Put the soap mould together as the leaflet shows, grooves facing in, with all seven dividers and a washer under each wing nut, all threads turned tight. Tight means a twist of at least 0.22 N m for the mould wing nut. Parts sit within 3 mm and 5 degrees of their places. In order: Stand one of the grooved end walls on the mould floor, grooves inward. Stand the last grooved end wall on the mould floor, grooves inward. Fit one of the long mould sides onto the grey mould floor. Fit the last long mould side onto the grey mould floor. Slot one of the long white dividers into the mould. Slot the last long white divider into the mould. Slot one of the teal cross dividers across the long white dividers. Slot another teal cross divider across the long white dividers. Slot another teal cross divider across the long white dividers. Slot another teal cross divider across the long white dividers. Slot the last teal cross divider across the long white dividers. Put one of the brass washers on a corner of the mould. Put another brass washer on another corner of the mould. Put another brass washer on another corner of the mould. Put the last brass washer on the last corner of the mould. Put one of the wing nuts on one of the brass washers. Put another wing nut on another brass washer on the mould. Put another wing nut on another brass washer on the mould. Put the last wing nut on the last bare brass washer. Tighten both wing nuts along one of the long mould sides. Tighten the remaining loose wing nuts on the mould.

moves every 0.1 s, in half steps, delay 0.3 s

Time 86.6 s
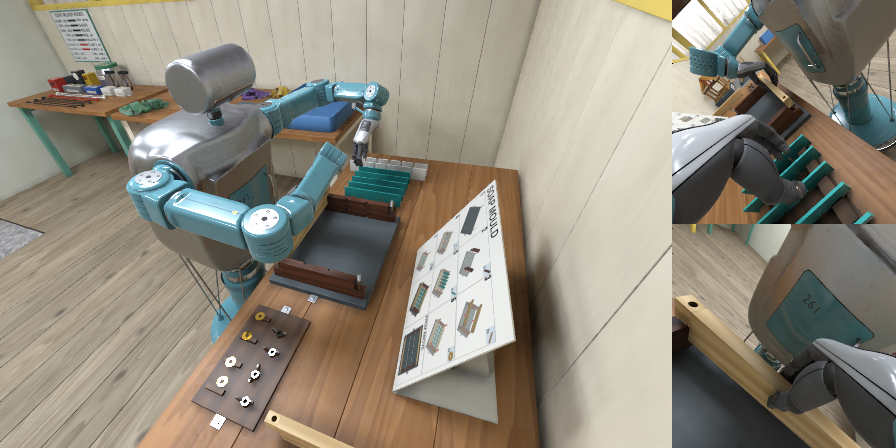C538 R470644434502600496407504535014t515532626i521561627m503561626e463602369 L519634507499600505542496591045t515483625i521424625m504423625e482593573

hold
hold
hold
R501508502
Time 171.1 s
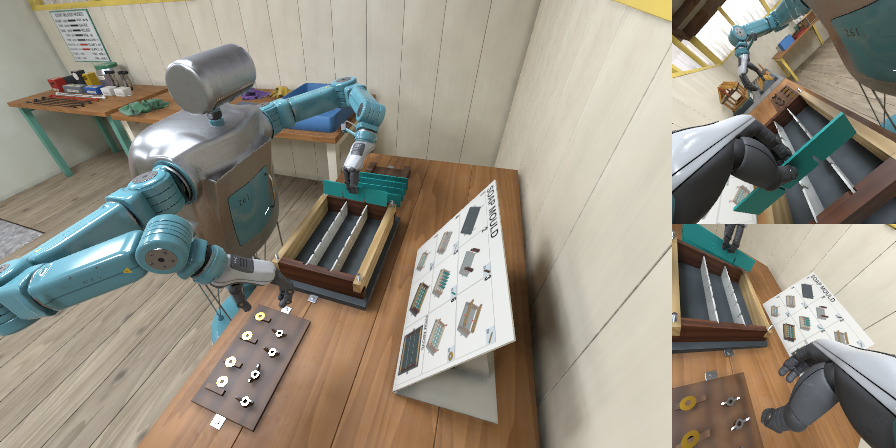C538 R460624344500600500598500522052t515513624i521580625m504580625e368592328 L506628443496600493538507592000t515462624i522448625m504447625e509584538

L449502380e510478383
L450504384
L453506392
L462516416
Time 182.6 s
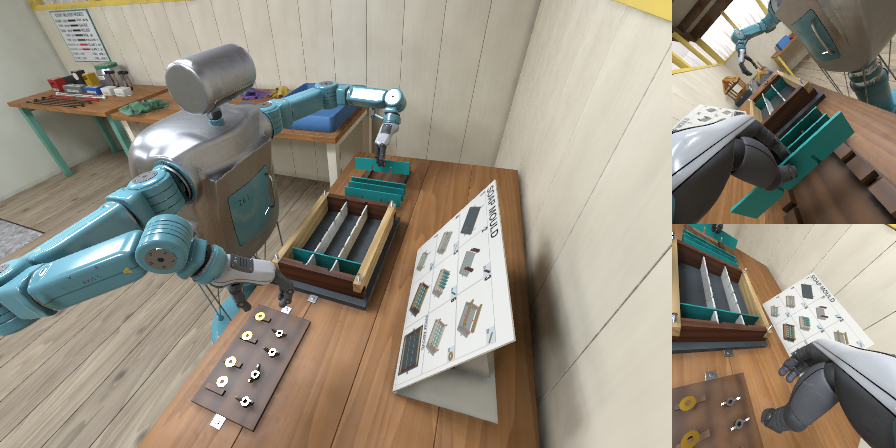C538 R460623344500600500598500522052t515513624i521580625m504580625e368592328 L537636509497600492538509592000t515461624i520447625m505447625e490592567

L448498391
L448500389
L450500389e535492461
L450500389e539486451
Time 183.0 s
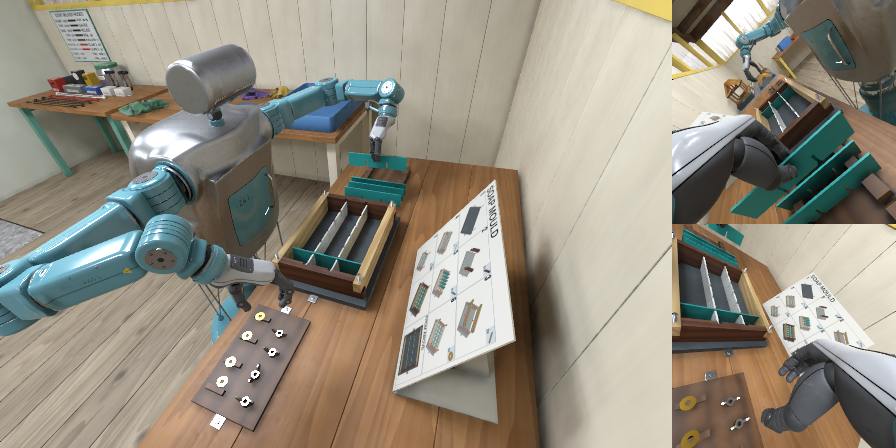C538 R460623344500600500598500522052t515513624i521580625m504580625e368592328 L527628488497600492538508592000t515461624i520447625m505447625e493590564

L450500389e541484444
L448502389e543488437
L447502387e543486426
L449502387e541484421
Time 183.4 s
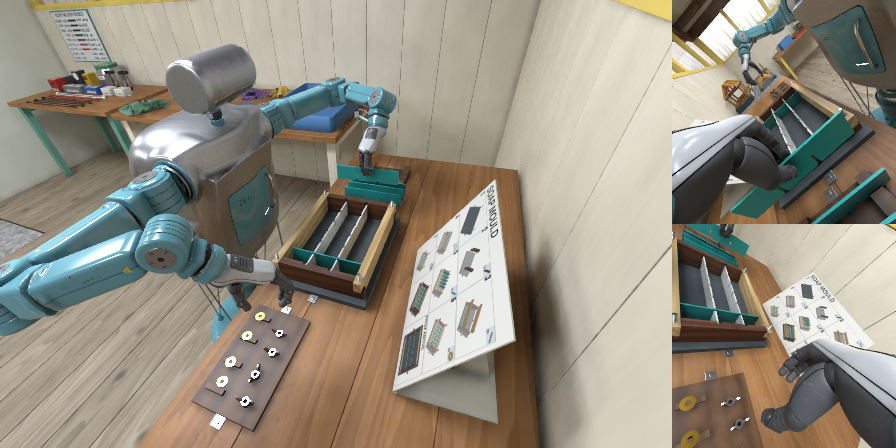C538 R460623344500600500598500522052t515513624i521580625m504580625e368592328 L518628468497600493538508592000t515461624i520447625m505447625e501587554

L449500387e537480411
L450502389e532480404
L451500388e526478398
L450500389e519480397
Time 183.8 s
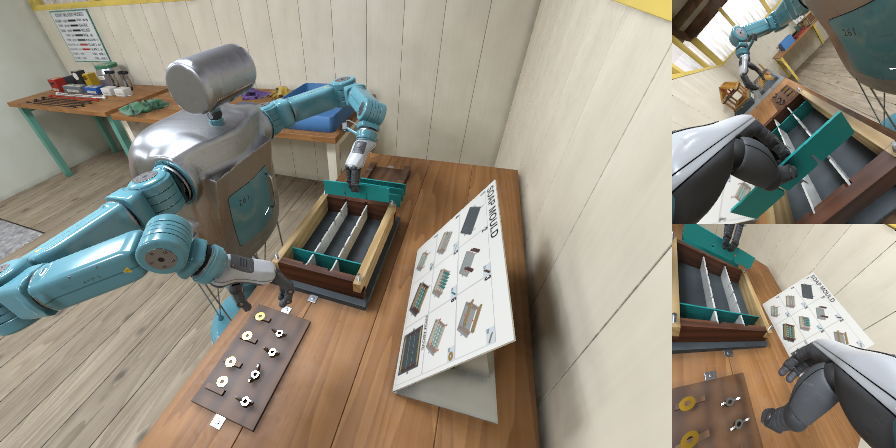C538 R460623344500600500598500522052t515513624i521580625m504580625e368592328 L507628445497600493538508592000t515461624i520447625m505447625e509584538

L452504396e511484400
L459510409e504488409
L473524440
L488532468
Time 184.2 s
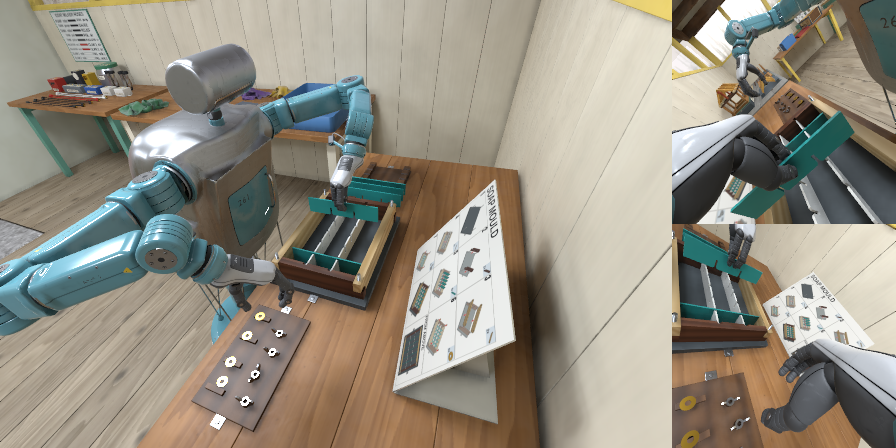C538 R460624344500600500598500522052t515513624i521580625m504580625e368592328 L497628423497600493538508592000t515461624i520447625m505447625e513579517

L498524490
hold
hold
hold
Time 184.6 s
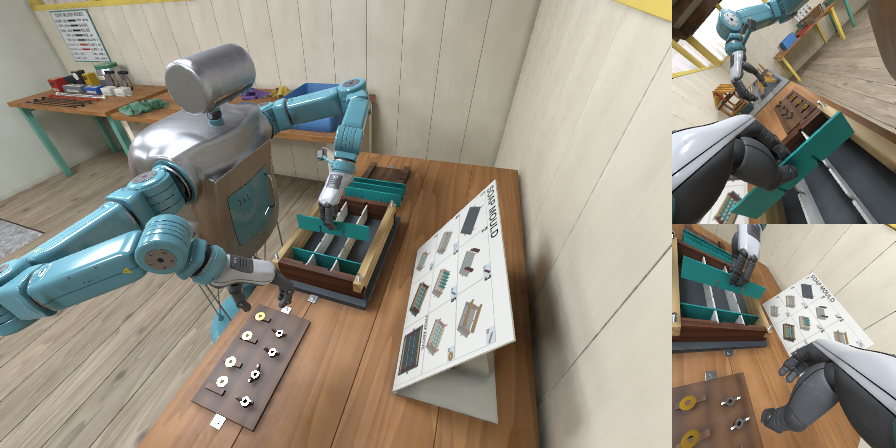C538 R460623344500600500598500522052t515513624i521580625m504580625e368592328 L492633412497600492538508592000t515461624i520447625m505447625e514580508

hold
L500506500498502507500
L500512500497504514500
L500518500498504511500
L500518500
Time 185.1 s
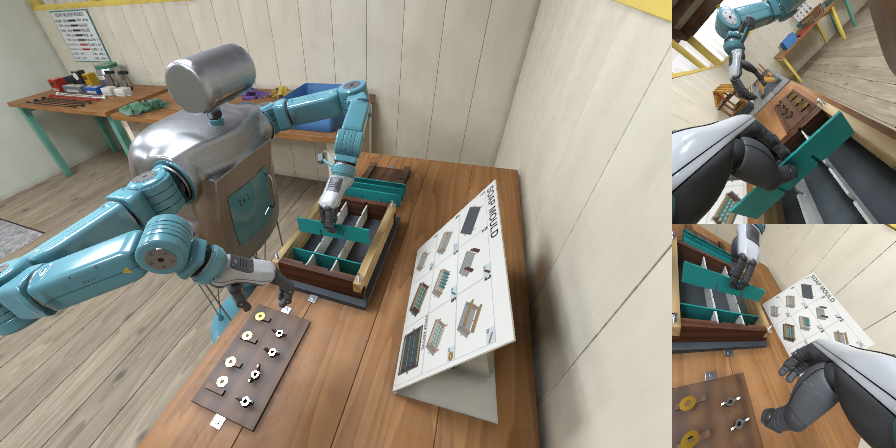C538 R460623344500600500598500522052t515513624i521580625m504580625e368592328 L492633412497600492538509592000t515461624i520447625m505447625e514582508

L503512497501500502500
L506506498500500500500
L502504499499500496500
L498506501498500494500
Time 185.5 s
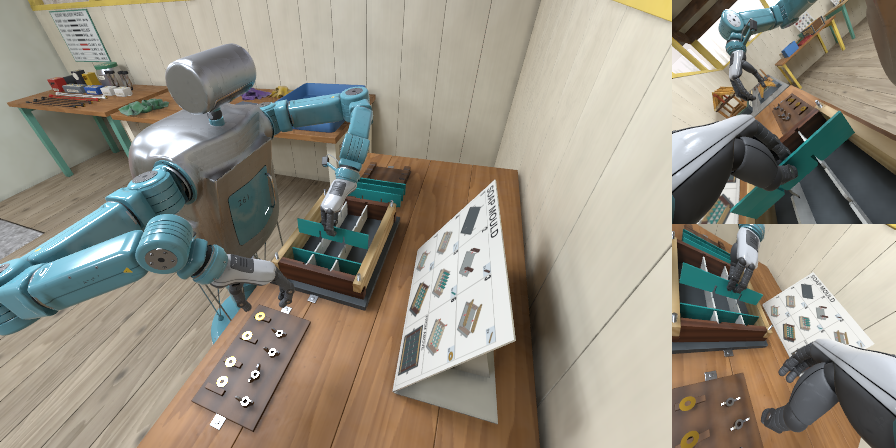C538 R460623344500600500598500522052t515513624i521580625m504580625e368592328 L492637412490599491539512591000t515461624i520447625m505447625e515586508

L496506501498500494500
L496506501498500494500
hold
hold
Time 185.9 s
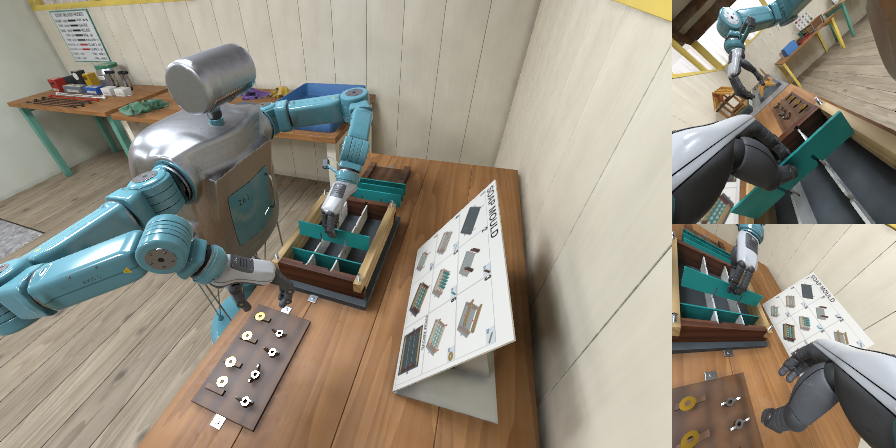C538 R460623344500600500598500522052t515513624i521580625m504580625e368592328 L492638412492599490539512591000t515461624i520447625m505447625e515586508

hold
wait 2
L500506500
L500514500
L500522500
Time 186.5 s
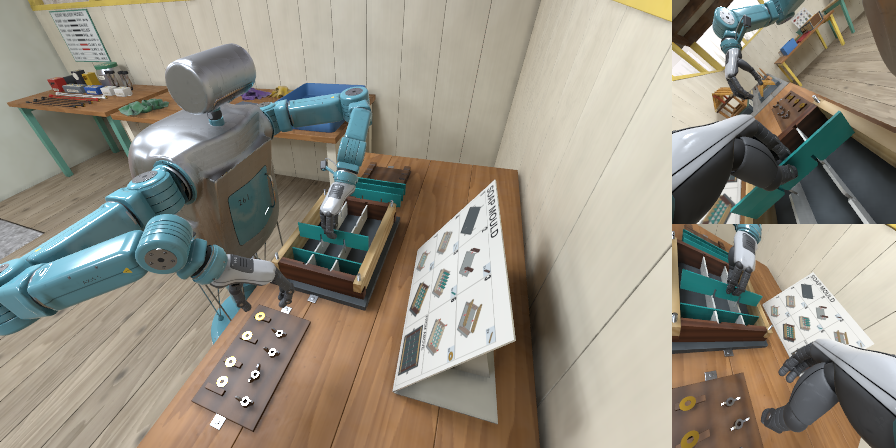C538 R460623344500600500598500522052t515513624i521580625m504580625e368592328 L492639412494599489540512591000t515461624i520447625m505447625e515586509

L500526500
L500534500
L500538500e501514497
L498536501e501512497
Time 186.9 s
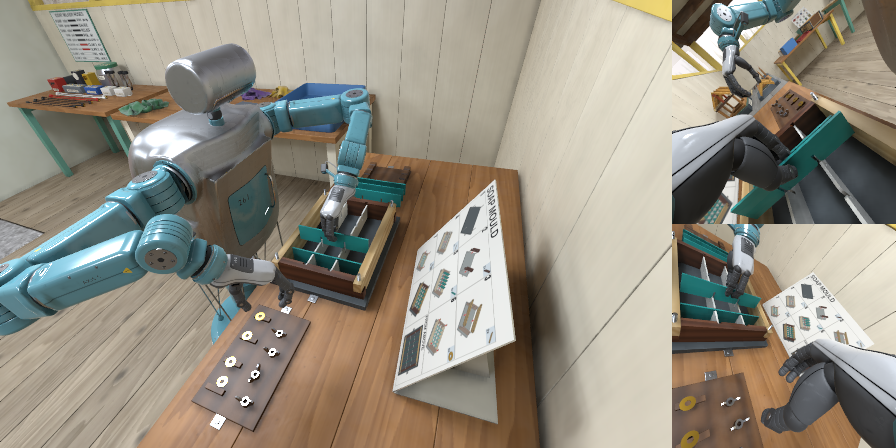C538 R460623344500600500598500522052t515513624i521580625m504580625e368592328 L492643412494599489540512591000t515461624i520447625m505447625e515588508

L498530501t502488496i500509496e500512496
L500524500e500512500
L500518500e500510500
L500510500e500506500
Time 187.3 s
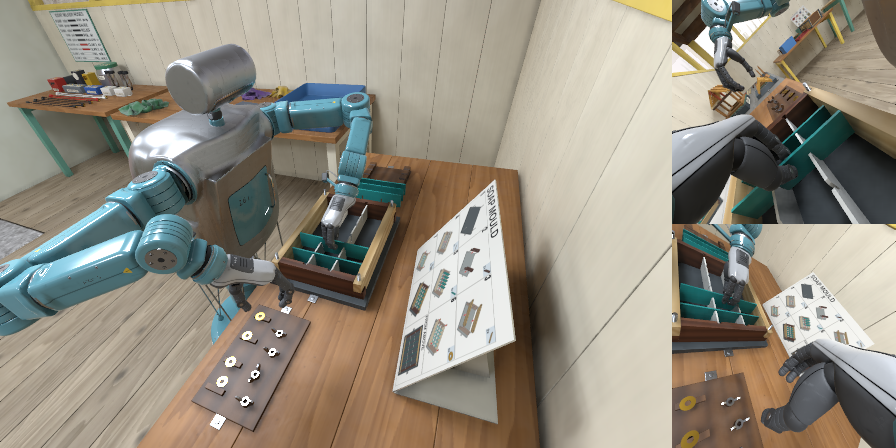C538 R460623344500600500598500522052t515513624i521580625m504580625e368592328 L491650412494599489540512591000t516461624i521447625m505447625e515591508

Le500502500
hold
hold
hold
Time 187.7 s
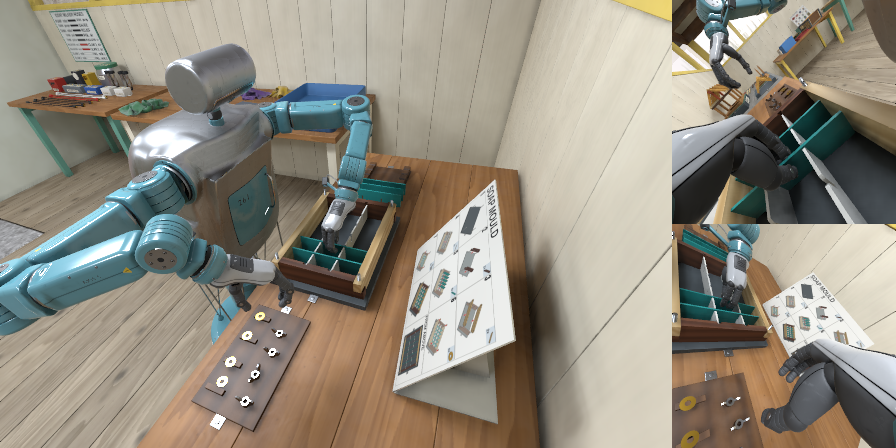C538 R460623344500600500598500522052t515513624i521580625m504580625e368592328 L492652412494599489540512591000t516461624i521447625m505447625e515592507

Lt501493498i500504499m500502499
L500500500t499500500i500501500m500501500
Lt500501500i500499500m500499500
Lt500502500i500498500m500498500
Lt500502500m500497500
Lt500503500i500497500m500497500
Lt500507500i500493500m500492500
Lt500505500i500493500
hold
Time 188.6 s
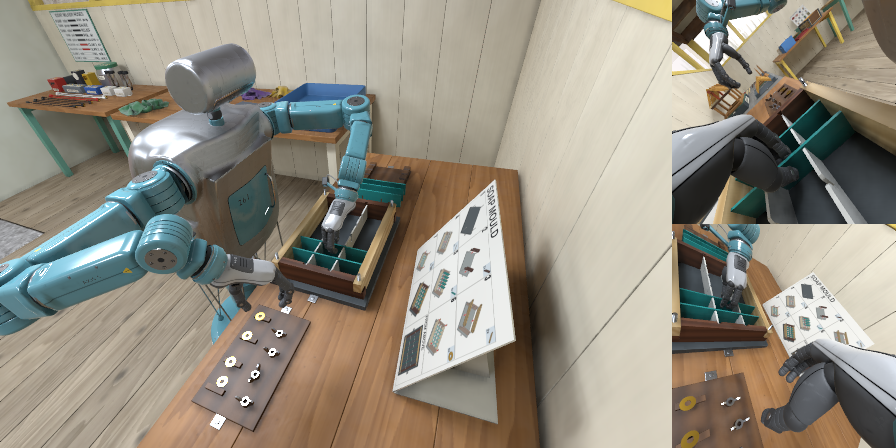C538 R460623344500600500598500522052t515513624i521580625m504580625e368592328 L492652412494599489540512591006t515464624i521444625m505444625e515592507

Li500497500
L500494500t500503500i500496500m500497500
L500476500
L501452504
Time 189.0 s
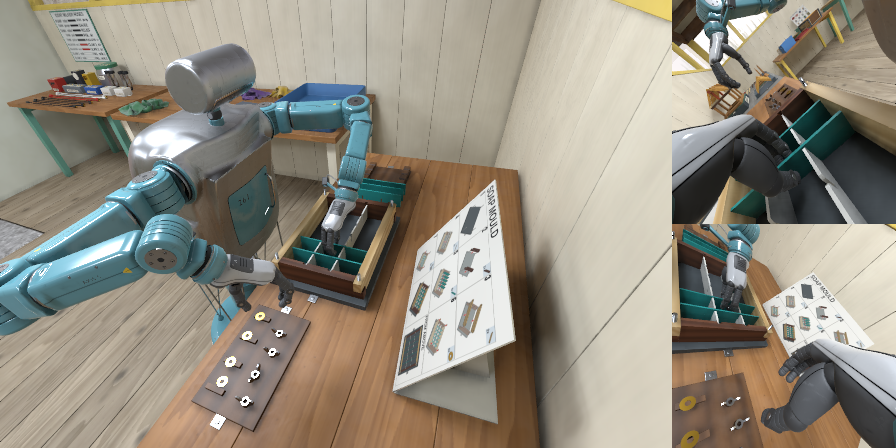C538 R460623344500600500598500522052t515513624i521580625m504580625e368592328 L491652412494599489540512591017t515469624i521438625m505437625e515592507

L504428509e499464513
L512422526e497460533
L527436556e496474563
L541458587e491492591
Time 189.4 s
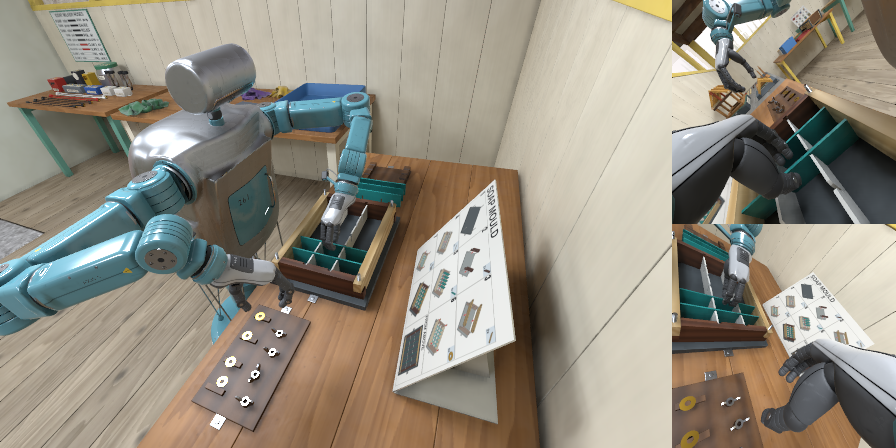C538 R460623344500600500598500522052t515513624i521580625m504580625e368592328 L492643413494599489540512591023t515472624i521434625m505434625e515588509

L550480605e486506604
L553496613502498499500
L554502614
L554502616
